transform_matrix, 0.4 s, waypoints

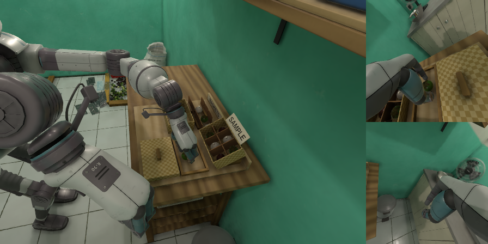R 756 -525 274, 0 0 -100, 86 -50 0, 4, tips 21 40 153, 24 76 154, 9 54 93. L 897 -198 38, 15 10 -98, -51 86 1, 27, tips 21 -25 154, 22 -91 155, 9 -54 93. Base. Camera 826 -681 649, 7 74 -67, 100 -5 6
right matrix: 0.502 0.865 -0.002 0.756 0.865 -0.502 0.004 -0.525 0.002 -0.004 -1.000 0.274; gripper: 0.004; thumb: 0.021 0.040 0.153; index: 0.024 0.076 0.154; middle: 0.009 0.054 0.093
left matrix: -0.849 -0.506 0.151 0.897 -0.497 0.862 0.096 -0.198 -0.179 0.006 -0.984 0.038; gripper: 0.027; thumb: 0.021 -0.025 0.154; index: 0.022 -0.091 0.155; middle: 0.009 -0.054 0.093
base: 0.000 0.000 0.000

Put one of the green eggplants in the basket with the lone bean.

right thumb: 0.022 0.040 0.153
left matrix: -0.849 -0.506 0.152 0.897 -0.497 0.862 0.095 -0.198 -0.179 0.006 -0.984 0.037; gripper: 0.021; thumb: 0.021 -0.031 0.154; index: 0.023 -0.086 0.155
